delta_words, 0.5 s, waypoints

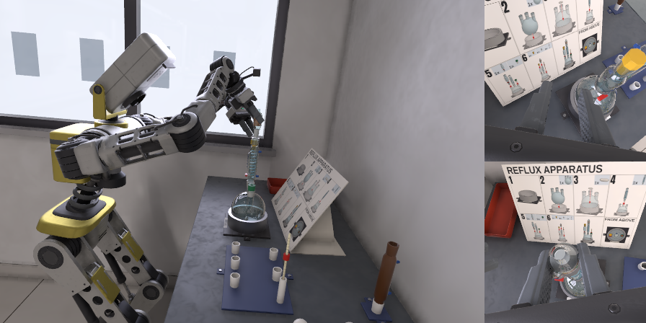R 69 166 1078, 63 74 23, 35 0 -94, 28. L 64 252 1239, 57 67 -47, -64 0 -77, 30. Base. Camera 579, 3 29 96, 100 -9 0

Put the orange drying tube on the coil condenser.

R down 12 tipleft 1 close 28 L right 0 B500500500
